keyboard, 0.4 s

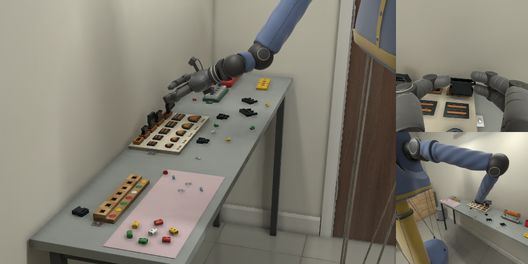R -96 630 2054, -84 47 29, 28 -9 96, 43, tips 0 -35 160, 15 26 158, -15 35 161. Base. Camera 722, 0 35 94, 100 -1 0

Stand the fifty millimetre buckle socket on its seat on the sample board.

> a11 f3 w3 x15
